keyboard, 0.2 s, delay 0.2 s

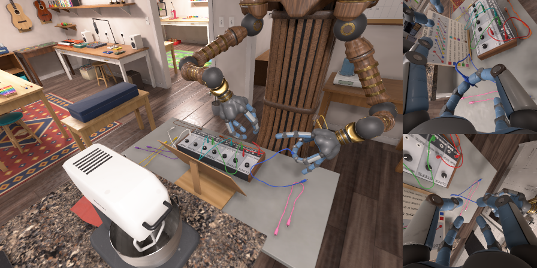R 160 547 751, 51 86 -9, 53 -40 -75, 52, tips 0 -36 179, 35 0 179, 0 36 179, -36 0 179. L 339 639 672, -79 58 20, 25 0 97, 4, tips 0 10 162, 115 0 177, 0 -13 162, -116 0 177. Base. Camera 879, -5 59 80, 100 9 0

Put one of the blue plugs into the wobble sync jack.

R> d26 f5 s20 i1 e1 l1 x1 L> a8 f13 w1 q1 x4
